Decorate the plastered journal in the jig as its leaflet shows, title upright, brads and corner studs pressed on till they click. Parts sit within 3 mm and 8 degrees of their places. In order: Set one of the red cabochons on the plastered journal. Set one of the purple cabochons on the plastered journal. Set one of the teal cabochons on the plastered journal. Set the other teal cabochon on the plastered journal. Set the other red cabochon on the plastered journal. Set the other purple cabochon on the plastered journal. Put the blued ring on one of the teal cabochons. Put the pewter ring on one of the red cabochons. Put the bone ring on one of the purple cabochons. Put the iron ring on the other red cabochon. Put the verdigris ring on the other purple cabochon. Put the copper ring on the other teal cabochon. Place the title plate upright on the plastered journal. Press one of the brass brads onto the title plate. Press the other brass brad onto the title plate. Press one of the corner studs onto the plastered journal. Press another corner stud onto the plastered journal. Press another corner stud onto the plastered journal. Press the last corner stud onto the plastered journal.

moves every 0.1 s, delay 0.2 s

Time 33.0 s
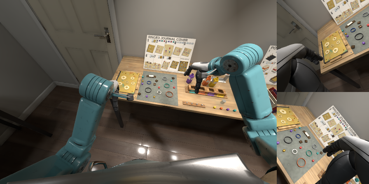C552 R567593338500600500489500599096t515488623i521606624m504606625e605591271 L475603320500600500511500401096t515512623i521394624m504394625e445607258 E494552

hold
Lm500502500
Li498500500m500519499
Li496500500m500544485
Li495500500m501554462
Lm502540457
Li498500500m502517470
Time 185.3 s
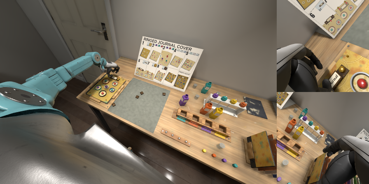C551 R612592259500600500556500583096t515488623i521606624m504606625e609581177 L459635400499600500437500423017t517475606i517431607m507456574e413573319 E534551

L551498480499490499500
L551498481500489500500
L550499480500489500500
L550499481500488500500
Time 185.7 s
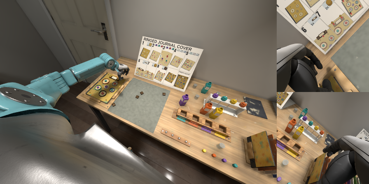C551 R612592259500600500556500583096t515488623i521606624m504606625e609581177 L480634392500600500448500415017t517476606i517431607m507456574e419579319 E534551

L550500480500488500500
L551501480500488500500e539517501
L550502480500489500500e542514500
L550502481500489500500e545513498
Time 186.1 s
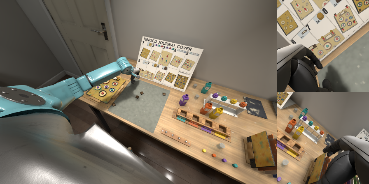C551 R612592259500600500556500583096t515488623i521606624m504606625e609581177 L500634384500600500463500407017t517476606i517431607m507456574e433587320 E534551

L550503480500489500500e548511496
L550505480500490500500
L550507480500491500500
L549509480500492500500
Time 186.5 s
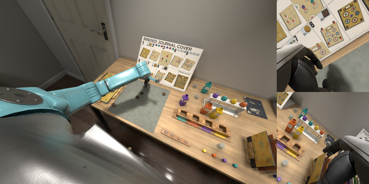C551 R612592259500600500556500583096t515488623i521606624m504606625e609581177 L521635375500600500479500402017t517476606i517431607m507456574e453591318 E534551

L546512482500494500500
L540514484
L528515489501499500500
L516514493
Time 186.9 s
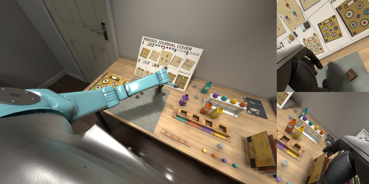C551 R612592259500600500556500583096t515488623i521606624m504606625e609581177 L541639368500600499489499401017t517476606i517431607m507456574e472591313 E534551

L506509497
hold
hold
hold
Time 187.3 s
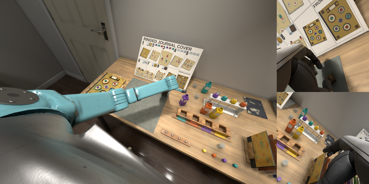C551 R611592257500600500555500583096t515488623i521606624m504606625e610580175 L545643362500600500491500400017t517476606i517431607m507456574e475591307 E534551

L499507499
L498513499
L499515499
L500512499
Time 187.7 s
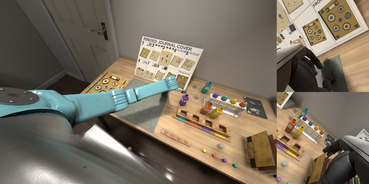C551 R612592259500600500556500583096t515488623i521606624m504606625e609581177 L547646365500600500490500401017t517476606i517431607m507456574e477592310 E534551

L500508499
hold
hold
Lt500497500i500502500
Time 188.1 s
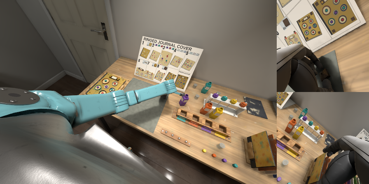C551 R612592259500600500556500583096t515488623i521606624m504606625e609581177 L547650364500600500490500401017t517476606i517431607m507456574e477592310 E534551

Lt500495500i500504500
Li500504500
Li500504500
Lt500498500i500504500
Li500504500
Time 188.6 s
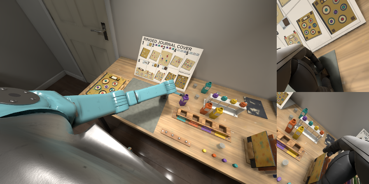C551 R612592259500600500556500583096t515488623i521606624m504606625e609581177 L546650364500600500490500401011t518471606i517434607m507456574e477592310 E534551

Lt500498500i500504500
Lt500499500i500500501
Lt501496498i501505498m500500499
Lt501490495i502510494m500500497
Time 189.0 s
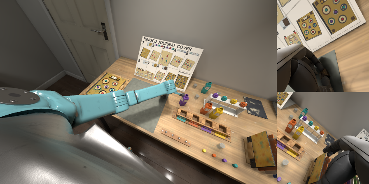C551 R612592259500600500556500583096t515488623i521606624m504606625e609581177 L546650364500600500490500401008t517470607i518438608m507456574e477592310 E534551

Lt502485492i503514491
Lm500500497
Lt501484492i503516491m500500497
Lm500500497
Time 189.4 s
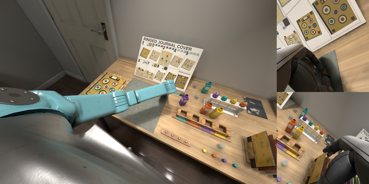C551 R612592259500600500556500583096t515488623i521606624m504606625e609581177 L546650364500600500490500401007t518469606i518438608m507456571e477592310 E534551

Lm500500497
Lm500500497
L500497500
L500491500m500500497
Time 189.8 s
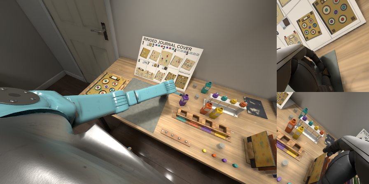C551 R612592259500600500556500583096t515488623i521606624m504606625e609581177 L546650365500600500490500401007t518469606i520438608m507456567e477592310 E534551

L497484502
L491479504e487497509
L480478509500501500500m500499498
L466479515500503500500
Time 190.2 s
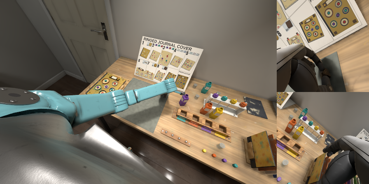C551 R612592259500600500556500583096t515488623i521606624m504606625e609581177 L546645365500600500490500401007t518469606i520438608m507456564e474592311 E534551

L457483518499505500500
L452486520499506500500
L451490521500508500500
L451493521500509500500
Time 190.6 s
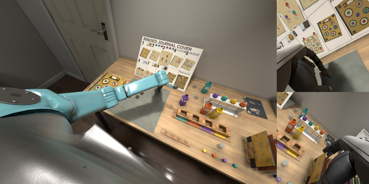C551 R611592257500600500555500584096t515488623i521606624m504606625e610580175 L529637368500600500486500401007t518469606i520438608m507455562e456592312 E534551

L451495521500509500500e452489508
L450496521500509500500
L450497522500509500500
L450499521500509500500
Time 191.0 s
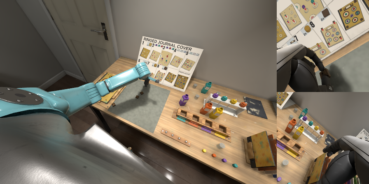C551 R612592259500600500556500583096t515488623i521606624m504606625e609581177 L511634380500600500472500404007t518468606i520438608m507455562e438588320 E534551

L450501521500508500500
L450502521499508500500
L451504521499506500500
L454506520500504500500
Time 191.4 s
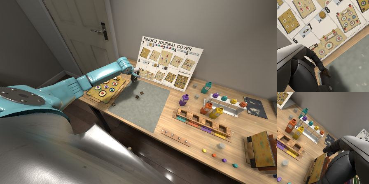C551 R612592259500600500556500583096t515488623i521606624m504606625e609581177 L490634389500600500460500408007t518468606i520438608m507455562e422581320 E534551

L463509515500503500500
L475510511t502484492
L486508506
hold
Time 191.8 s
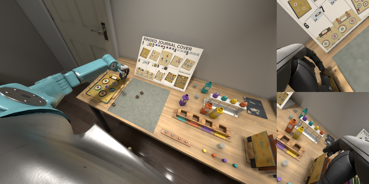C551 R612592259500600500556500583096t515488623i521606624m504606625e609581177 L473636396500600500454500411007t518468606i520438608m507455562e416577319 E534551

hold
hold
hold
hold
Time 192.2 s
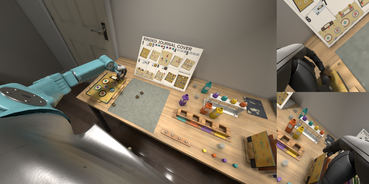C551 R612592259500600500556500583096t515488623i521606624m504606625e609581177 L470638397500600500455500411007t519469607i520438608m507455562e416577319 E534551

hold
L501501500
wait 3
L499504499500498500500
L498508498500496500500
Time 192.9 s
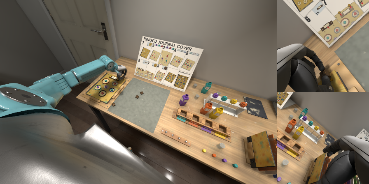C551 R612592259500600500556500583096t515488623i521606624m504606625e609581177 L471638397500600500455500411007t519469607i520438608m507455562e416578319 E534551

L498510498
L499509499501498500500
L499509500
L500508500500499500500
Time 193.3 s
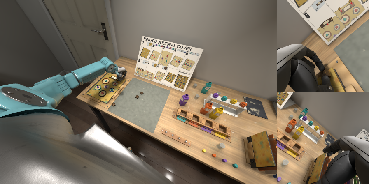C551 R612592259500600500556500583096t515488623i521606624m504606625e609581177 L470642396500600500458500409007t519469607i520438608m507455562e417579318 E534551

L500505500
hold
hold
L500501500
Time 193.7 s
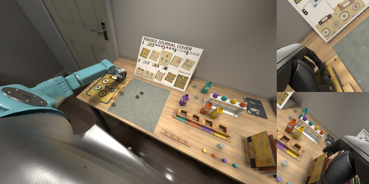C551 R612592259500600500556500583096t515488623i521606624m504606625e609581177 L470644396500600500459500409007t519469607i520438608m507455562e417580318 E534551

L500501500500501500500
L500501500500502500500
L500501500500502500500
hold
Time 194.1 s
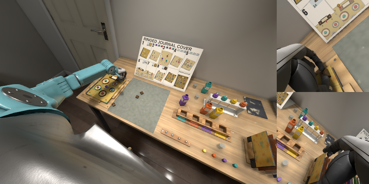C551 R611592257500600500555500583096t515488623i521606624m504606625e610580175 L467644392500600500459500409007t519469607i520438608m507455562e416580313 E534551

L500502500500502500500
L500504500
L500506500
L500510499
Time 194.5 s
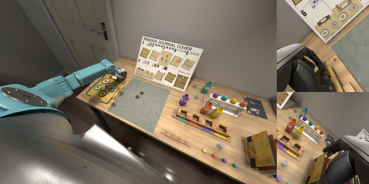C551 R612592259500600500556500583096t515488623i521606624m504606625e609581177 L470644397500600500456500410007t519469607i520438608m507455562e417580318 E534551

L500514499
L500514499
L500512499
L500509499
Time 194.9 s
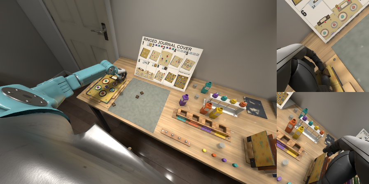C551 R611592257500600500555500583096t515488623i521606624m504606625e610580175 L467644393501600501457501410007t519469606i520438608m507455562e417580313 E534551

L500504499
L500501499
L500498499
L500497499
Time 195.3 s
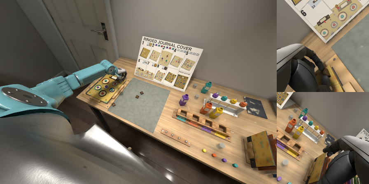C551 R611592257500600500555500583096t515488623i521606624m504606625e610580175 L467644393500600500457500410007t519469606i520438608m507455562e416580313 E534551

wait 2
Lt500492496i500509496
Lt500500499i500501500
Lt500501500i500499500
Lt500502500i500498499
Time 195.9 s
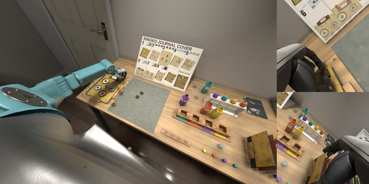C551 R612592259500600500556500583096t515488623i521606624m504606625e609581177 L470644396500600500456500410007t518468607i519438609m507455562e417580318 E534551

L500500500t500503500i500497499
Lt500505501i500495500m500501503
Lt499504501i498496500m500501506
Lt499503500
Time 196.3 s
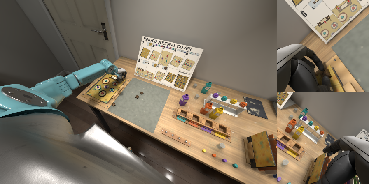C551 R612592259500600500556500583096t515488623i521606624m504606625e609581177 L470644396500600500456500410012t518471607i520435608m507455563e417580318 E534551

Lm500500506
Lm500500506
hold
hold
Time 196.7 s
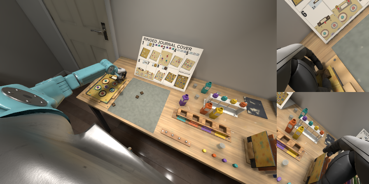C551 R612592259500600500556500583096t515488623i521606624m504606625e609581177 L470644396500600500456500410015t518474607i518432608m507456571e417580318 E534551

L500496500m499500501
L501491500
L502485498
L506482495500499500500t499502500i499498500e494491502
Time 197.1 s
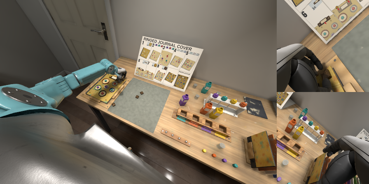C551 R612592259500600500556500583096t515488623i521606624m504606625e609581177 L470642396500600500456500410015t517474607i518432608m506456574e417579318 E534551

L514483489500494501500
L522487483500487500500
L526492480499483500500
L525495481499481500500
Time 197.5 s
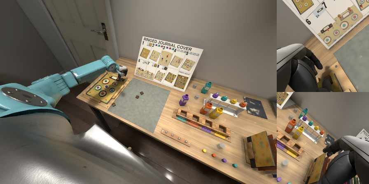C551 R612592259500600500556500583096t515488623i521606624m504606625e609581177 L475636392500600500464500407018t517476607i517430608m506456574e416579318 E534551

L524496482500480500500
L523498482500480500500
L523499483500481500500
L522501483500481501500
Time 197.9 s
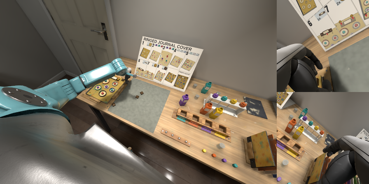C551 R612592259500600500556500583096t515488623i521606624m504606625e609581177 L485634384500600500491500400018t517476607i517430608m506456574e423585317 E534551

L522502483500481501500
L523503483500481500500
L523505482500481500500
L524507481500481500500
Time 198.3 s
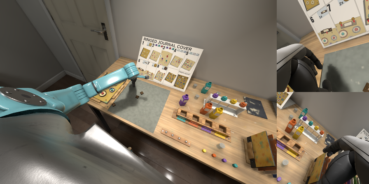C551 R612592259500600500556500583096t515488623i521606624m504606625e609581177 L495634377500600500519500402018t517476607i517430608m506456574e436592315 E534551

L525512481500482501500
L524516482500484501500e534508494
L517519486500490500500
L509518492
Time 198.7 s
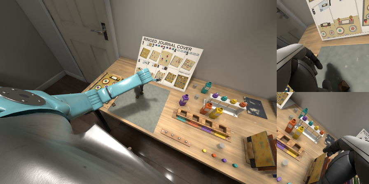C551 R612592259500600500556500583096t515488623i521606624m504606625e609581177 L505639369500600500544500410018t517476607i517430608m506456574e451596312 E534551

L504511497
L501504499
hold
hold
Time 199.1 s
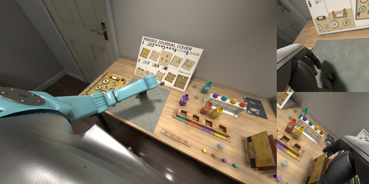C551 R612592259500600500556500583096t515488623i521606624m504606625e609581177 L507644367500600500547500411018t517476607i517430608m506456574e454598311 E534551

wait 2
L499507500
L498513499
L499515499
L499513499500499500500
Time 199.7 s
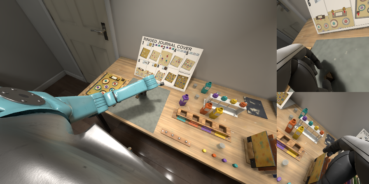C551 R612592259500600500556500583096t515488623i521606624m504606625e609581177 L507646367500600500546500411018t517476607i517430608m506456574e453598310 E534551

L500508500
hold
hold
Lt501497500i501503500
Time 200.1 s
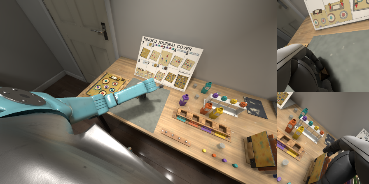C551 R612592259500600500556500583096t515488623i521606624m504606625e609581177 L506650367500600500547500412018t517476607i517430608m506456574e454599309 E534551

Lt501495500i501506500
hold
Li500506500
Li500506500
Lt500498499i501506499
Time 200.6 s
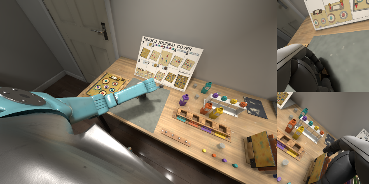C551 R612592259500600500556500583096t515488623i521606624m504606625e609581177 L506650367500600500547500412011t518472607i518435608m506456574e454599309 E534551

Li500501499
Lt500496498i501506497m500500499
Lt501490495i502511494m501500497
Lt501486493i503516491
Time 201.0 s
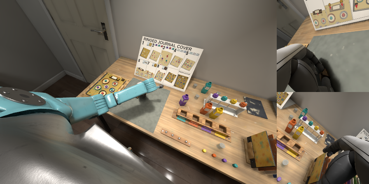C551 R612592259500600500556500583096t515488623i521606624m504606625e609581177 L506650367500600500547500412008t517471606i518439608m506456574e454599309 E534551

Lt501486493m500500497
Lt501484492i502518490m500500497
Lm500500497
Lm500500497
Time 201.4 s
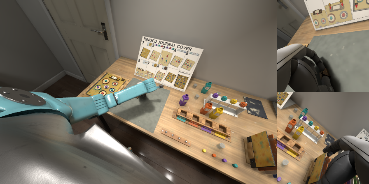C551 R612592259500600500556500583096t515488623i521606624m504606625e609581177 L506650367500600500547500412007t519469606i522439609m506456570e454599309 E534551

hold
Lm500500497
L500497500
L500491500m500500497
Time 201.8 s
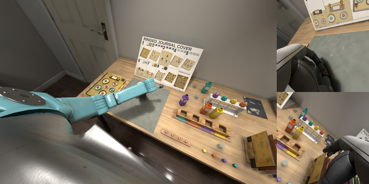C551 R611592257500600500555500583096t515488623i521606624m504606625e610580175 L504649363500600500549500413007t518469607i520439609m506456566e452598305 E534551

L497484502
L491479506
L482478513500503500500t502484491m500499499
L471479520500508500500
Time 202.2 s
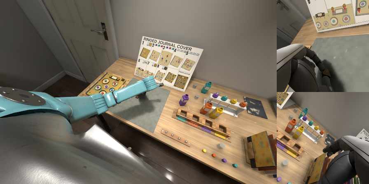C551 R611592257500600500555500584096t515488623i521606624m504606625e610580175 L503643364500600500549500413007t518469607i520439609m506456563e451597306 E534551

L462482525500512500500e459486512
L459487527500516500500e454482510
L460491527499518500500
L463493525500518500500
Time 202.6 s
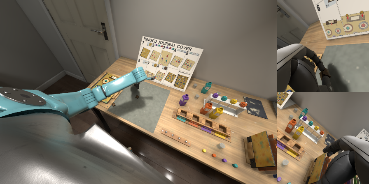C551 R612592259500600500556500583096t515488623i521606624m504606625e609581177 L491637378500600500532500405007t518469607i520439609m506455563e436593315 E534551

L465495524500518500500
L466496523500519500500
L466497523500519500500
L466498522500518500500
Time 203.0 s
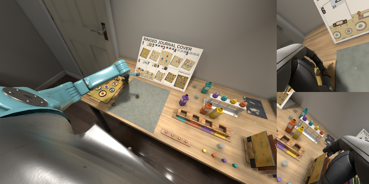C551 R612592259500600500556500583096t515488623i521606624m504606625e609581177 L476634388500600500506500400007t519469607i520439609m506455563e421585316 E534551

L465499523500518499500
L465500524500519499500
L462501525500519500500
L460502527501518500500
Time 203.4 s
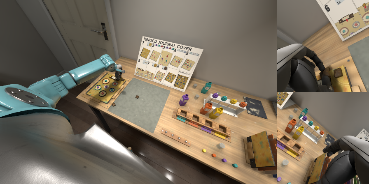C551 R612592259500600500556500583096t515488623i521606624m504606625e609581177 L462634397500600499479499402007t519469607i520439609m506455563e412577317 E534551

L459503528501516500500
L460505527501512500500
L468508522500508500500
L478510515500504500500
